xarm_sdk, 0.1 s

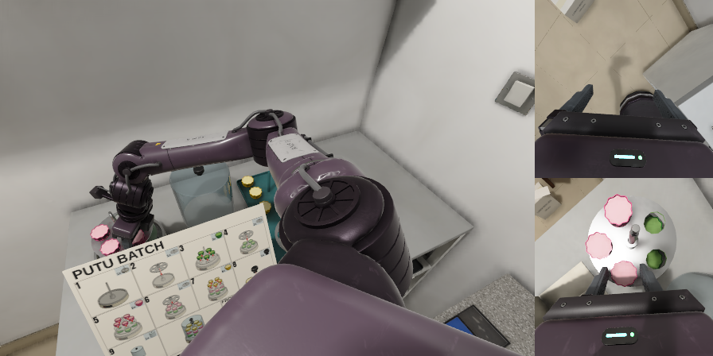R 583 -296 128, 33 9 -94, 26 -97 0, 56. L 557 264 84, 10 0 -99, 0 -100 0, 110. Base. Head -66 45. Camera 89 -76 749, 28 -65 -70, -92 -40 0
right.set_servo_cartesian([582.6, -295.8, 128.4, 179.9, -20.0, 15.0])
right.set_gripper_position(434)
left.set_servo_cartesian([556.9, 263.5, 83.9, -180.0, -6.0, 0.0])
left.set_gripper_position(850)
base.move(0.0, 0.0, 0.0)
head.move(-66.3, 44.7)

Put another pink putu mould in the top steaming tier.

right.set_servo_cartesian([582.5, -296.0, 132.9, 179.9, -20.0, 15.0])
left.set_servo_cartesian([557.0, 263.6, 83.9, -180.0, -6.0, 0.0])
base.move(0.0, 0.1, 0.0)
